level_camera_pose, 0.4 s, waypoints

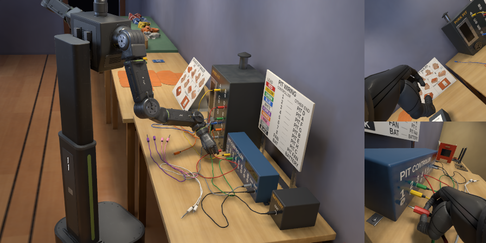R 227 959 1718, 49 87 8, 22 -4 -97, 2, tips 14 28 90, 15 47 92, 6 38 53, -9 36 47, -19 35 43. L -309 641 2336, 33 94 7, -92 34 -21, 13, tips 14 -22 90, 14 -58 92, 5 -37 62, -8 -34 55, -18 -33 50. Base. Camera 994, 2 42 91, 100 -5 0
R557740679549587508522496403002t500500500i500500500m500500500r500500500l500500500 L423660834533594507408534479013t500500500i500500500m500500500r500500500l500500500 B500500500

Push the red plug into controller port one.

R557740680544589512520504402000t502516491i504484490m500499500l500500499 Li500501500m500500499 B500499500
